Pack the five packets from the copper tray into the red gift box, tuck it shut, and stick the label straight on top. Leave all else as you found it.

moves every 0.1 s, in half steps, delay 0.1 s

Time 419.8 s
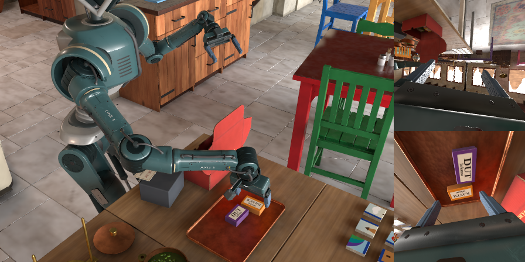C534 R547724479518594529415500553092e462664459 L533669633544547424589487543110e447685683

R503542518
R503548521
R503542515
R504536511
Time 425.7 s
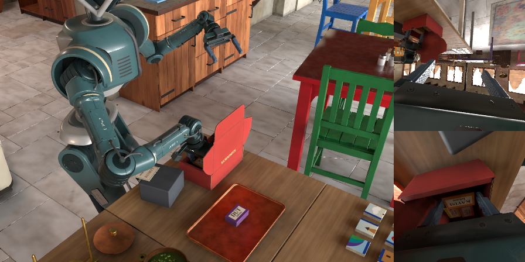C534 R507727528520594527418501557076e449673455 L533669633544547424589487543110e448685683

R479414475490466484500
R471408466485460480500
R467406455481458479500
R468412445480458481516
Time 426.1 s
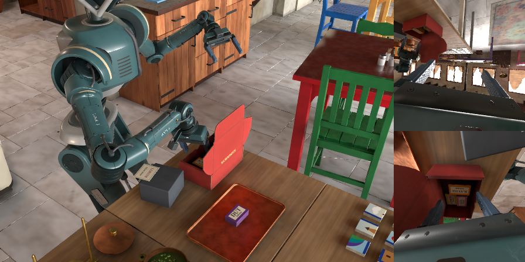C534 R501707521526593524407518530076e444661446 L533669633544547424589487543110e448685683

R476422431478458482500
R486432419476458485500
R507454410473460488500
R530478403470460489500
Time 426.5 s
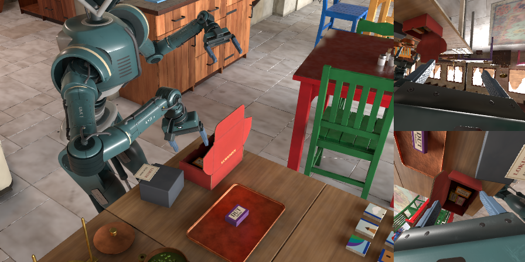C534 R498694507530594518405531502092e435651440 L533669633544547423589487543110e448685683

R552506408469460490500
R566530417468460495500
R573550430466462498500
R572560440463462501500e548520517
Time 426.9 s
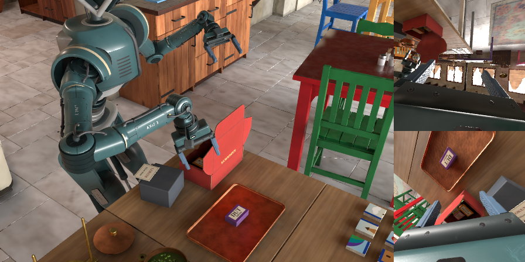C534 R511697487532595504412531464092e434649439 L533669633544547424589487543110e448685683

R570570449463460504500
R571576455464460506500
R563580464465462508500
R557580469467462509500
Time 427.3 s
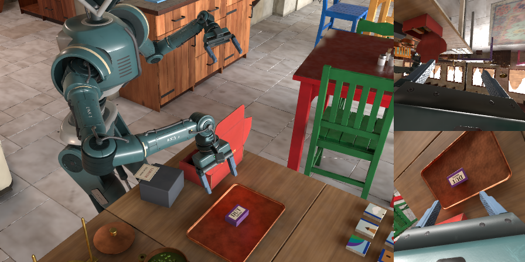C534 R525712477529595489425515435092e446654445 L533669633544547424589487543110e448685683

R542568477472468508500
R530554486478476508500
R515530494487486503500
hold
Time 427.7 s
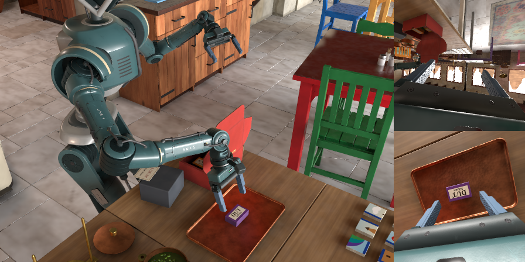C534 R532724474526594479438500422092e453659450 L533669633544547424589487543110e448685683

hold
R500500500
R501504498
R507522495500498500500
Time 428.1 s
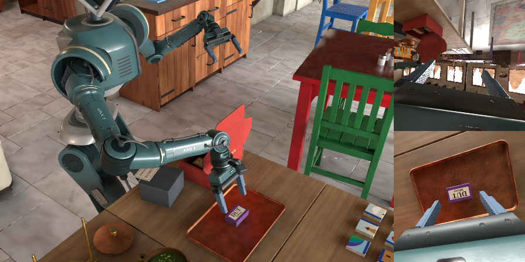C534 R532724474527594479438500421092e452659449 L533669633544547424589487543110e448685683

R511542493
R512548492500498500500
R511542493500498500500
R509534492
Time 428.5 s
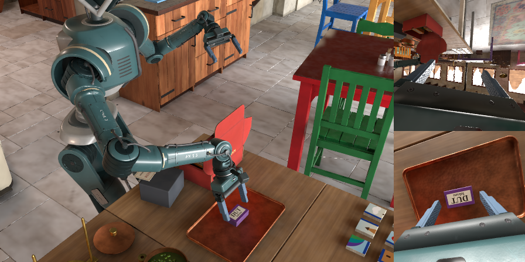C534 R534731472527594479439500421092e454661451 L533669633544547424589487543110e448685683

R508530494500498500475
R507520495
R504512498
hold
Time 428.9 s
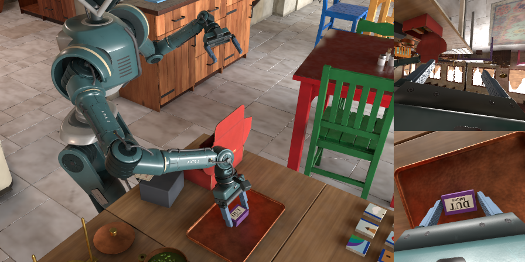C534 R536737471527594479440500420077e455664453 L533669633544547424589487543110e448685683

hold
hold
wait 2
R496478502
R491452505
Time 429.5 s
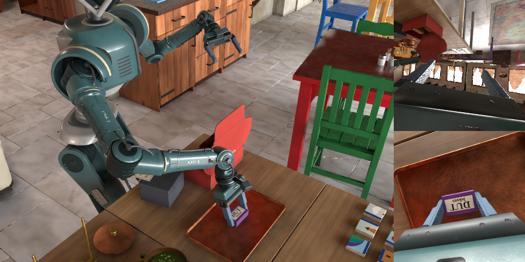C534 R535737471527594479440500420069e455664453 L533669633544547424589487543110e448685683

R481424505
R466412506
R446410502
R427416504
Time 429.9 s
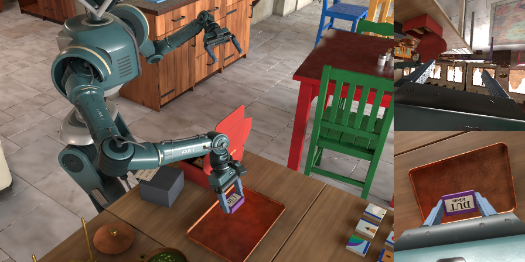C534 R529719472528594479440500420069e449656447 L533669633544547424589487543110e448685683

R410430506e438456462
R403442511500498503500
R398454523
R400466537
